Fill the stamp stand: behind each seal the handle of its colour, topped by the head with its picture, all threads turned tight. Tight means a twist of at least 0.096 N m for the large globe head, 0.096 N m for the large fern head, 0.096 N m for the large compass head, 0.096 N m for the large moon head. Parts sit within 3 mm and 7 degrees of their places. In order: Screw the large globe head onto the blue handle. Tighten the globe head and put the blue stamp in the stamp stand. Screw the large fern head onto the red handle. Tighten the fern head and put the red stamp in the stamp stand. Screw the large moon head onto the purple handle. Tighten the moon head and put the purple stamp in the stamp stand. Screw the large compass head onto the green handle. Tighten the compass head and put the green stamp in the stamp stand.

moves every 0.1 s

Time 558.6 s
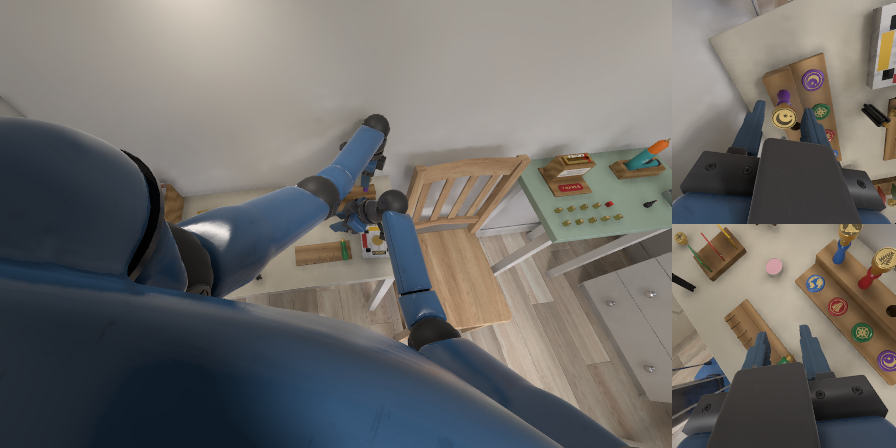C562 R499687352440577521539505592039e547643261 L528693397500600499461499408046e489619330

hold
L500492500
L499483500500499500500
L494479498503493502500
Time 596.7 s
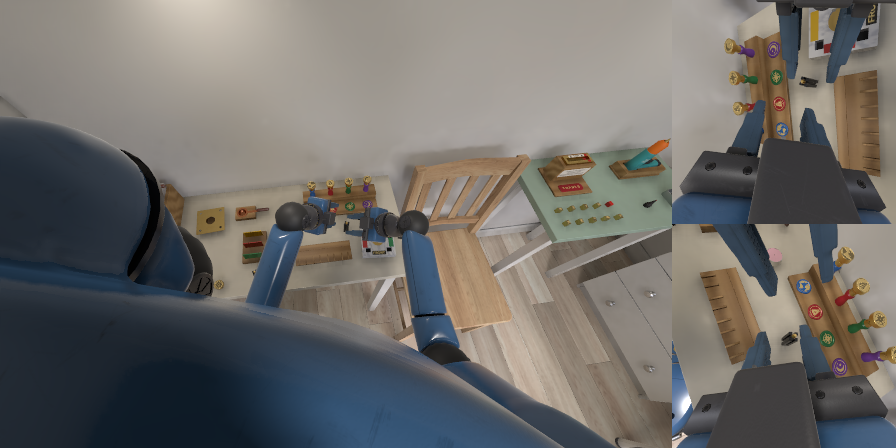C562 R510689351436568536512462592039e551647250 L498679356539578549483559421046e449649252

hold
hold
hold
hold
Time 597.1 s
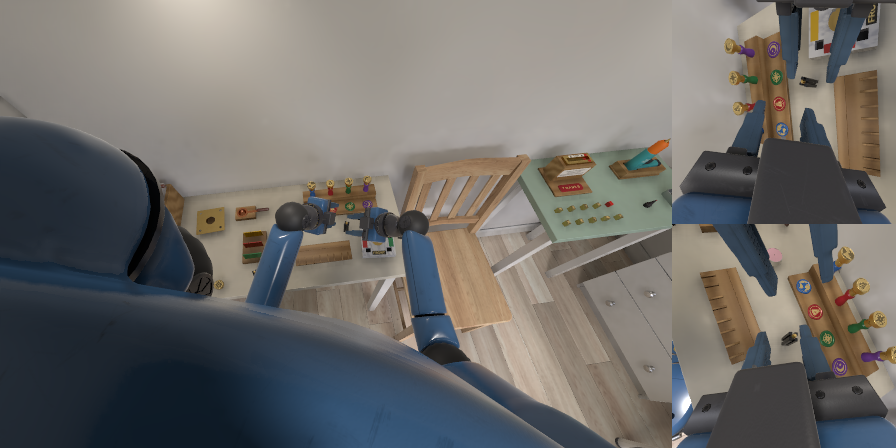C562 R510689351436568536512462592039e551647249 L498679356539578549483559421046e449649252

done
